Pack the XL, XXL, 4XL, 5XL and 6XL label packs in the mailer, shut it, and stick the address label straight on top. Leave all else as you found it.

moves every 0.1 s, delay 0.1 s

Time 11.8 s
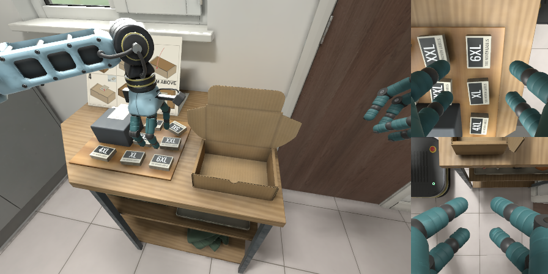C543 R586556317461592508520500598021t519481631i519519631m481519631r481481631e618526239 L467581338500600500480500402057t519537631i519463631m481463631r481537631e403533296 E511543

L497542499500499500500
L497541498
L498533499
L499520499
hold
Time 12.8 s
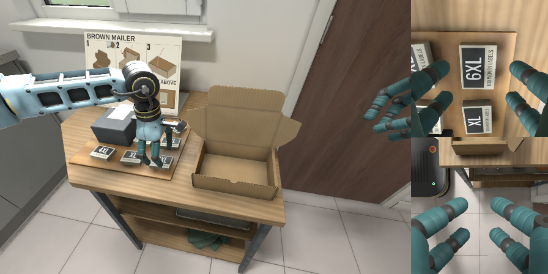C543 R586556317461592508520500598021t519481631i519519631m481519631r481481631e618526239 L466601338500600500481500402057t519537631i519463631m481463631r481537631e402540298 E511543

L499528500e502506503
L499521500501500499500
L499513499
hold
L500501499
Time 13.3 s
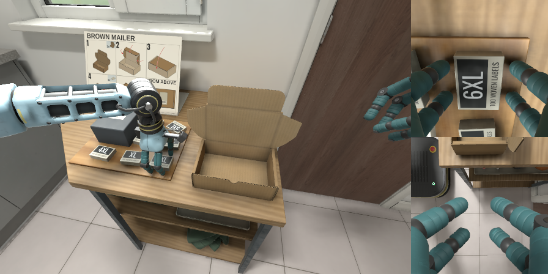C543 R586556317461592508520500598021t519481631i519519631m481519631r481481631e618526239 L466610338500600500481500402057t519537631i519463631m481463631r481537631e402542298 E511543

hold
Lt500494500i500506500m500506500r500494500
Lt500488500i500512500m500512500r500488500
Lt500488500i500512500m500512500r500488500
Lt500498500i500503500m500503500r500497500
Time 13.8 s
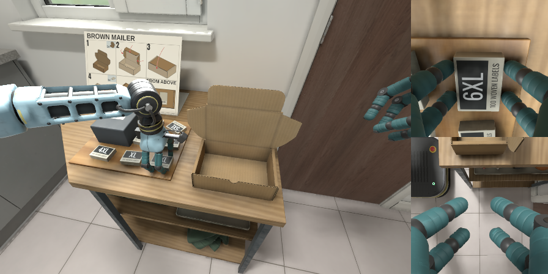C543 R586556317461592508520500598021t519481631i519519631m481519631r481481631e618526239 L466610338501600500481501402042t519529631i519470631m481470631r481529631e402542298 E511543

Lt500496499i500509498m500508498r500493498
Lt500491497i500515496m500514496r500486496
Lt500490497i500517496m500516496r500484496
Li500516496
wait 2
L500488499
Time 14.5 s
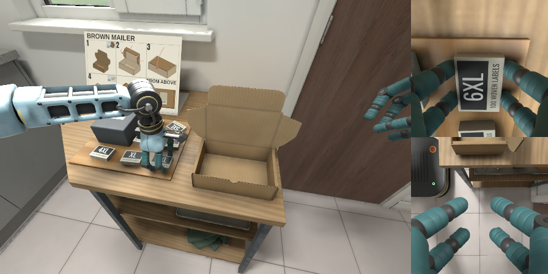C543 R586556317461592508520500598021t519481631i519519631m481519631r481481631e618526239 L466610338501600500481501402040t519528630i519471631m481472631r481528631e402542298 E511543

L502476498
L512464497
L525461495500500501500
L541464493
L552472491e539481518
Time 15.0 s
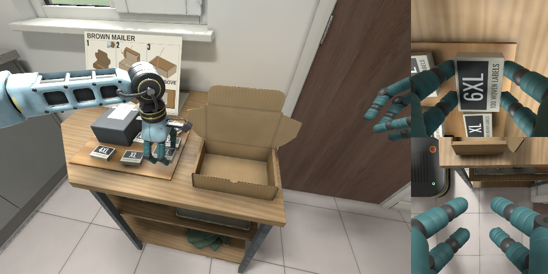C543 R586556317462592508520500598021t519481631i519519631m481519631r481481631e618526239 L473597337500600501481501402040t519528630i519471631m481472631r481528631e407537300 E511543

L558481489e546483519
L560487488e549487518
L561493488e551491516
L561497488e553495514
L562500488500501499500e555497511
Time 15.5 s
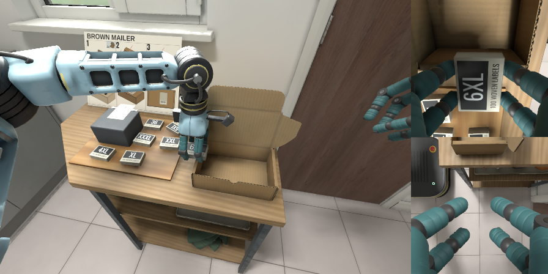C543 R586556317462592508520500598021t519481631i519519631m481519631r481481631e618526239 L496591333499600500481500402040t519528630i519471631m481472631r481528631e422532306 E511543

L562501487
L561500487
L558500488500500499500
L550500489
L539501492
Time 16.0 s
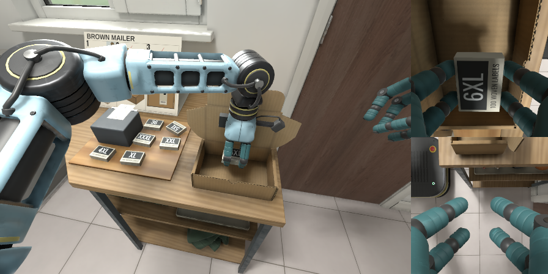C543 R586557317462592508520500598021t519481631i519519631m481519631r481481631e618526239 L522591328499600499480499402040t519528630i519471631m481472631r481528631e446532309 E511543

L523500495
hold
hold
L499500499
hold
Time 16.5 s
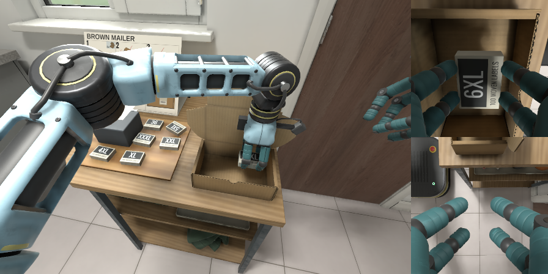C543 R586556317461592508520500598021t519481631i519519631m481519631r481481631e618526239 L530592327499600500480499402040t519528630i519471631m481472631r481528631e456533308 E511543

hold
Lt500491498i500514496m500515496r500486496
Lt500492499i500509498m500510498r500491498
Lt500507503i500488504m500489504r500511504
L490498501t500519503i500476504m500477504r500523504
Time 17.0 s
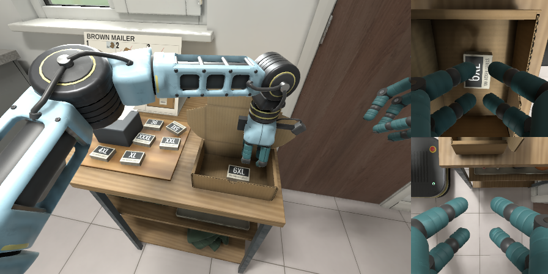C543 R586556317461592508520500598021t519481631i519519631m481519631r481481631e618526239 L530592327500600500480500402013t519517629i519488628m481488628r481513628e456533308 E511543

L478497502
L461494505i500487501
L448493507t500501500i500497500m500496500r500504500e453493501
L439492509t500503500i500496500m500495500r500505500e445492497
L435491509i500496500e443495494
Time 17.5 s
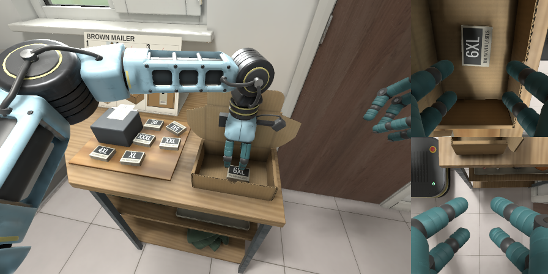C543 R586556317461592508520500598021t519481631i519519631m481519631r481481631e618526239 L517590329500600500480500402051t519534631i519467631m481467631r481533631e445532309 E511543

L434491508
L434491508
L433491509
L433491510
L435493514500499501500e455506481
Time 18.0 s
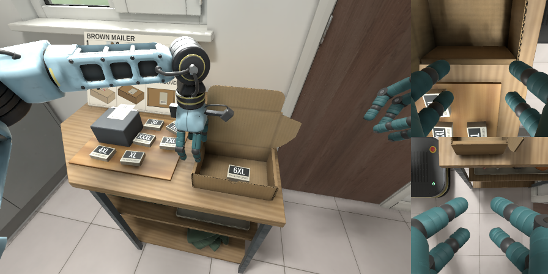C543 R586556317461592508520500598021t519481631i519519631m481519631r481481631e618526239 L487586333501600500480500402057t519537631i519463631m481464631r481537631e416532303 E511543

L439495521500497501500e464505482
L453500534500494501500
L469505548500491501500
L484516555500489501500
L493526555500489500500
